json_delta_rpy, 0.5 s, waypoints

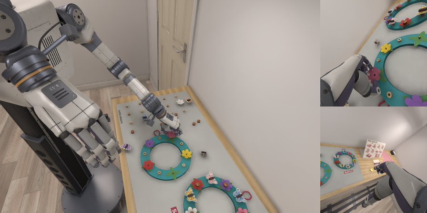R 450 -220 506, 0 0 -100, 98 -21 0, 96, tips 15 -12 123, 21 106 124, 4 106 125, -13 107 122, -28 104 102. L 526 187 53, 0 0 -100, -99 -12 0, 22, tips 16 -21 107, 16 -73 108, 7 -43 71, -9 -41 63, -21 -39 56. Base. Camera 649 -390 800, -22 70 -68, 95 30 0

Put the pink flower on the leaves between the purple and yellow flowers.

{"right": {"position": {"x": -0.1, "y": -0.1, "z": -0.1}}, "left": {"position": {"x": 1.3, "y": 1.4, "z": -23.8}, "rotation": {"roll": -0.1, "pitch": 0.0, "yaw": 0.1}, "grip": 0.21, "thumb": {"thumb_x": 0.1, "thumb_y": -1.3, "thumb_z": -0.3}, "index": {"index_x": 0.0, "index_y": 1.4, "index_z": -0.4}, "middle": {"middle_x": 0.0, "middle_y": 0.0, "middle_z": -0.1}, "ring": {"ring_x": -0.1, "ring_y": -0.1, "ring_z": 0.0}, "little": {"little_x": 0.2, "little_y": 0.0, "little_z": -0.2}}, "base": {"forward": 0.1, "left": -0.1, "turn_left": 0.0}}
